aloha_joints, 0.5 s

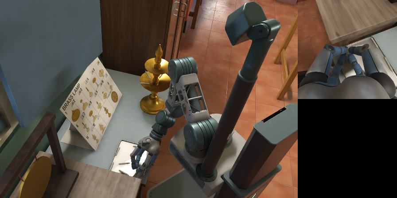R joints -104 117 51 140 -39 14 14, 175 337 48, -23 68 -70, 83 -24 -51, 14, tips 0 -17 157, 17 0 158, 0 17 157, -17 0 157. Torso joints 572. Base. Camera -376 748 1217, 55 -43 -72, -56 -83 7
[-1.820, 2.047, 0.886, 2.445, -0.681, 0.241, 0.249, 0.09, 0.000, -0.017, 0.157, 0.017, 0.000, 0.158, 0.000, 0.017, 0.157, -0.017, 0.000, 0.157, 0.572, 0.000, 0.000, 0.000]

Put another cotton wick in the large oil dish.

[-1.815, 2.041, 0.969, 2.406, -0.675, 0.205, 0.221, 0.09, 0.000, -0.017, 0.158, 0.017, 0.000, 0.158, 0.000, 0.017, 0.158, -0.017, 0.000, 0.158, 0.572, 0.000, 0.000, 0.000]
